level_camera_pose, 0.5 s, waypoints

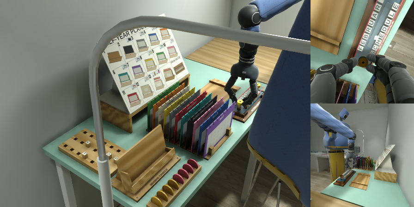R 362 780 1194, 0 100 -1, 95 0 -31, 20, tips 0 -22 176, 15 20 178, -15 21 177. Base. Camera 856, 0 56 83, 100 0 0
R591695548500600499595500469020t500500500i500500500m500500500 B500500500

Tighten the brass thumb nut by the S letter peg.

R591695548500600499562500422002t500518493i500487495m500487496
